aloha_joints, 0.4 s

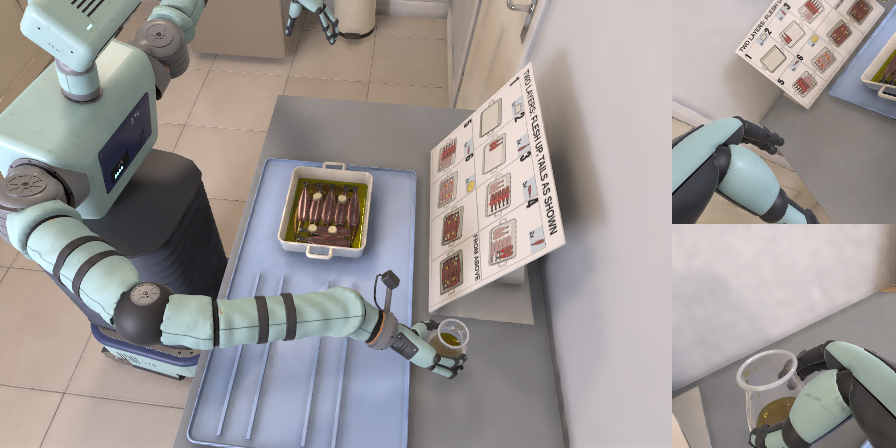R joints 97 49 -88 57 -146 33 -53, 836 -214 47, 61 57 -55, 68 -73 -1, 53, tips 12 7 104, 17 73 105, 4 74 105. L joints 91 112 -38 126 131 -97 75, 434 323 225, 0 0 -100, -100 0 0, 81, tips 13 10 103, 18 -89 104, 3 -90 105. Torso joints 139. Base. Camera 740 -570 827, -16 57 -81, 96 27 0
[1.582, 1.961, -0.669, 2.194, 2.284, -1.695, 1.306, 1.00, 0.013, 0.010, 0.103, 0.018, -0.089, 0.104, 0.003, -0.090, 0.105, 1.700, 0.857, -1.532, 0.996, -2.546, 0.572, -0.923, 0.66, 0.012, 0.007, 0.104, 0.017, 0.073, 0.105, 0.004, 0.074, 0.105, 0.139, 0.000, 0.000, 0.000]

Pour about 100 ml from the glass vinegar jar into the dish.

[1.582, 1.961, -0.669, 2.194, 2.284, -1.695, 1.306, 1.00, 0.013, 0.010, 0.103, 0.018, -0.089, 0.104, 0.003, -0.090, 0.105, 1.700, 0.857, -1.532, 0.996, -2.545, 0.571, -0.923, 0.74, 0.013, 0.004, 0.104, 0.017, 0.076, 0.105, 0.004, 0.078, 0.105, 0.139, 0.000, 0.000, 0.000]
